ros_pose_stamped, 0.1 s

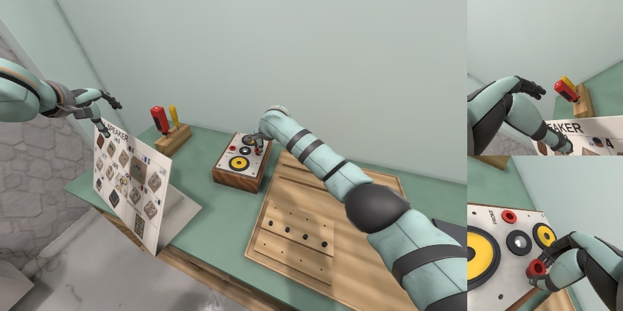R 712 6 108, 0 -1 -100, 96 26 0, 22, tips 12 20 105, 18 56 106, 4 54 105. L 539 397 317, 34 6 -94, -92 -18 -35, 81, tips 13 8 104, 18 -86 105, 3 -87 105. Base. Head 9 29. Camera 206 16 524, 73 13 -67, 15 -99 -3
right_pose: {position: {x: 0.7121, y: 0.0056, z: 0.1082}, orientation: {x: 0.606, y: 0.795, z: -0.001, w: 0.003}}
right_gripper: {position: 0.0223}
right_thumb: {thumb_x: 0.0118, thumb_y: 0.0201, thumb_z: 0.1048}
right_index: {index_x: 0.0178, index_y: 0.0558, index_z: 0.1059}
right_middle: {middle_x: 0.0037, middle_y: 0.0543, middle_z: 0.1047}
left_pose: {position: {x: 0.5395, y: 0.3967, z: 0.3174}, orientation: {x: -0.759, y: 0.626, z: -0.115, w: 0.135}}
left_gripper: {position: 0.0806}
left_thumb: {thumb_x: 0.0129, thumb_y: 0.0083, thumb_z: 0.1038}
left_index: {index_x: 0.0180, index_y: -0.0864, index_z: 0.1048}
left_middle: {middle_x: 0.0034, middle_y: -0.0867, middle_z: 0.1050}
base: {forward: 0.0000, left: 0.0000, turn_left: 0.000}
head: {pan: 0.152, tilt: 0.500}

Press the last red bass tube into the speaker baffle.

right_pose: {position: {x: 0.7119, y: 0.0055, z: 0.0973}, orientation: {x: 0.607, y: 0.795, z: -0.001, w: 0.003}}
right_gripper: {position: 0.0077}
right_thumb: {thumb_x: 0.0138, thumb_y: 0.0271, thumb_z: 0.1038}
right_index: {index_x: 0.0172, index_y: 0.0503, index_z: 0.1041}
right_middle: {middle_x: 0.0037, middle_y: 0.0544, middle_z: 0.1047}
left_pose: {position: {x: 0.5397, y: 0.3969, z: 0.3172}, orientation: {x: -0.759, y: 0.627, z: -0.114, w: 0.136}}
left_index: {index_x: 0.0179, index_y: -0.0866, index_z: 0.1047}
left_middle: {middle_x: 0.0035, middle_y: -0.0862, middle_z: 0.1048}
base: {forward: 0.0001, left: 0.0001, turn_left: 0.000}
